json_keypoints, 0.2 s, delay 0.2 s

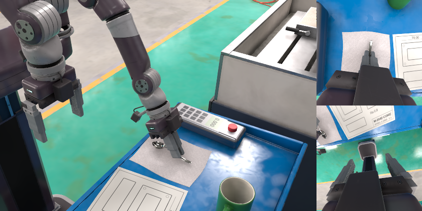R 403 -97 1199, 0 0 -100, 0 -100 0, 94. L 565 148 997, 50 -4 -86, -8 -100 0, 6. Camera 866 -413 1627, -44 67 -59, 83 55 1
{"right": {"points": [403.0, -96.5, 1319.3, 402.9, -39.6, 1199.2, 402.8, -153.6, 1199.3]}, "left": {"points": [505.1, 153.3, 1100.6, 564.1, 135.2, 996.9, 566.2, 161.1, 996.8]}}

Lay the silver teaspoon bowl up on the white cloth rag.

{"right": {"points": [402.9, -96.6, 1319.2, 402.9, -39.7, 1199.1, 402.8, -153.7, 1199.2]}, "left": {"points": [505.0, 153.0, 1092.9, 564.1, 137.8, 989.1, 565.8, 157.7, 989.1]}}
